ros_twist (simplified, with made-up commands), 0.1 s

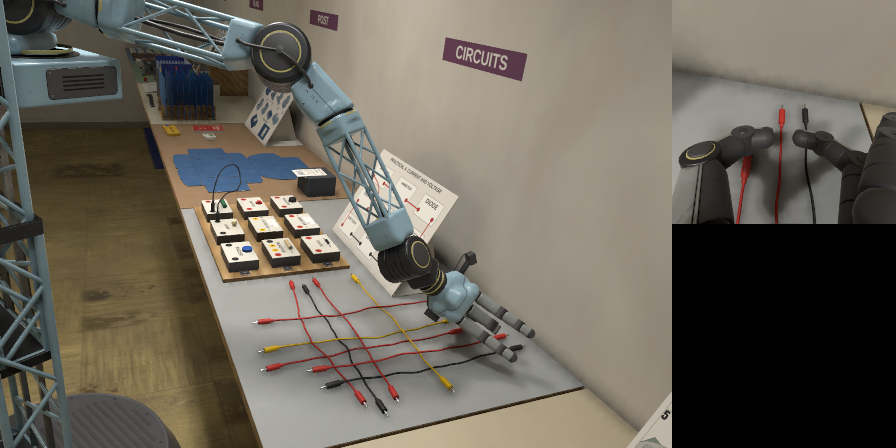R 617 -806 53, 66 -43 -62, -44 -89 14, 20, tips 0 -23 158, 30 123 158, 0 21 160, -30 121 160. Base. Camera -431 -1201 712, 72 58 -39, 65 -75 8

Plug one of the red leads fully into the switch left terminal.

twist: {linear: {x: -0.001, y: 0.003, z: -0.035}, angular: {x: 0.00, y: 0.00, z: 0.00}}
gripper: {position: 0.021}
thumb: {thumb_x: 0.000, thumb_y: 0.000, thumb_z: 0.000}
index: {index_x: 0.000, index_y: 0.000, index_z: 0.000}
middle: {middle_x: 0.000, middle_y: 0.000, middle_z: 0.000}
ring: {ring_x: 0.000, ring_y: 0.000, ring_z: 0.000}
cmd_vel: {linear: {x: 0.000, y: 0.000}, angular: {z: 0.00}}
